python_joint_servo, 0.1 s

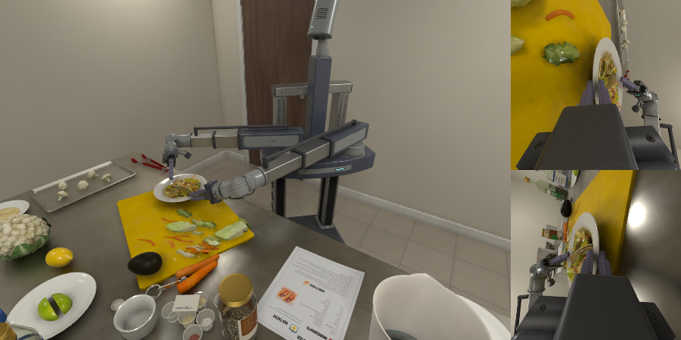R joints 98 106 94 65 -100 -18, 187 -755 949, 91 5 -41, -38 -26 -89, 9. L joints -56 163 189 64 -68 0, 356 -640 949, -48 -78 -41, -37 -25 90, 8. Torso joints 558. Camera 1238 -474 1533, -87 9 -48, 12 99 -3
right.servo_j([1.703, 0.106, 0.094, 1.143, -1.742, -0.323])
right.gripper.move(0.009)
left.servo_j([-0.978, 0.163, 0.189, 1.113, -1.186, 0.003])
left.gripper.move(0.008)
torso.move(0.558)

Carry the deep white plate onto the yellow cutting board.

right.servo_j([1.702, 0.106, 0.094, 1.132, -1.740, -0.325])
right.gripper.move(0.030)
left.servo_j([-0.979, 0.163, 0.189, 1.102, -1.184, 0.001])
left.gripper.move(0.030)
torso.move(0.557)
